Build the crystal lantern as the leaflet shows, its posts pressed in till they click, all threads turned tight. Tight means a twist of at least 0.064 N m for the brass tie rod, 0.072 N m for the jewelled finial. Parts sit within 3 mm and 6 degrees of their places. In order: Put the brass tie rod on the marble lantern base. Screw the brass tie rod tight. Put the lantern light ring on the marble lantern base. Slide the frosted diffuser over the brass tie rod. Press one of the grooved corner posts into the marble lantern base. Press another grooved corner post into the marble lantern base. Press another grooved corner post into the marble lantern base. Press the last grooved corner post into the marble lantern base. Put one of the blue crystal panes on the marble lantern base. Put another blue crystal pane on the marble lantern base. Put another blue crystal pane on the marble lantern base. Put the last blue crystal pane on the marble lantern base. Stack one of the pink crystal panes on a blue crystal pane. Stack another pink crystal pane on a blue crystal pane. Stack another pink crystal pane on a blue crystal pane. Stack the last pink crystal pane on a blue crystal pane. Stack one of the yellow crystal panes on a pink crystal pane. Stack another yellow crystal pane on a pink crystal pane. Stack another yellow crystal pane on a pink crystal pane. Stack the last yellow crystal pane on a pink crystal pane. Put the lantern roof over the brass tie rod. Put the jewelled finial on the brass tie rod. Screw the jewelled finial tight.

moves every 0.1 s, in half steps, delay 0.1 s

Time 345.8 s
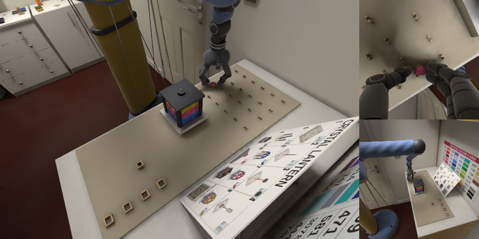C552 R534641412500600500401500512035t500471677i515529678m485528678e467493355

R499504504
R499502504t500504500i500495500m500496500
Rt500505500
Ri500495500m500496500
Rt500506500i500494500m500496501
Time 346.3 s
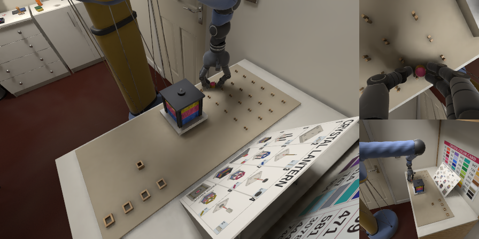C552 R533642412500600500401500512031t500473677i515528678m485525678e467494355

Rt500506500m500496501
Ri500493499m500495500
Rt500506499i500493499m500494499
Rt500506499i500493499m500493499
Rt500501500i500495500m500499500
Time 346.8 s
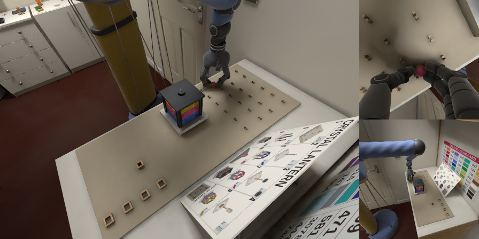C552 R534642412500600500401500512021t500478677i515522678m485521679e467494355

Ri500495500
Rt500502499i500499500m500498499
Rt500505499i500498499m500496499
R499502504500498500500t500508497i500497498m500494498
Rt500510497i500495498m500492498
R499502504
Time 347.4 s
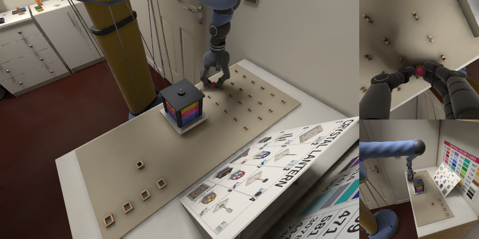C552 R534642412500600500401500511019t500479677i515520678m485520678e467494355

hold
Rt500508497
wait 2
R499490504
R499474504
R499452502500498500500
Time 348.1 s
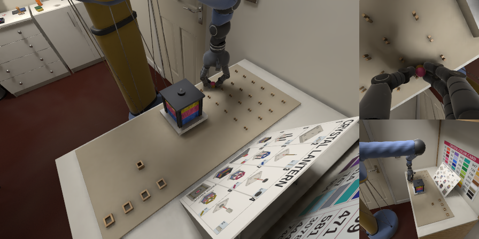C552 R534641412500600500401500511017t500480676i515520678m485520679e467494355

R494436498500494500500
R487432488500486500500
R481436482500476500500e477444488
R474440473500466500500
R469442464499458502500
